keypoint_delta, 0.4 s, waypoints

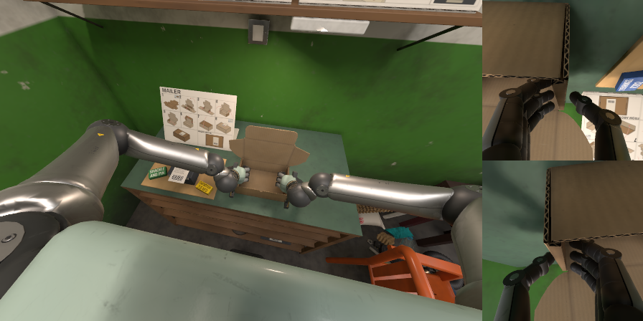R 216 662 362, 12 74 66, -98 -2 20, 22, tips 0 -21 144, 23 19 146, 0 19 146, -23 19 146. L -10 661 410, 17 74 65, -97 0 26, 24, tips 0 20 145, 23 -25 147, 0 -21 147, -23 -19 147. Base. Head 11 54. Camera 1532, 0 81 58, 100 0 0

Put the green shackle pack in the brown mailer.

R505439502506523471475522475t500492500i500509500m500508501r500509500 L497441503473521477504522473t500509500i500493500m500493500r500492500 B500500500
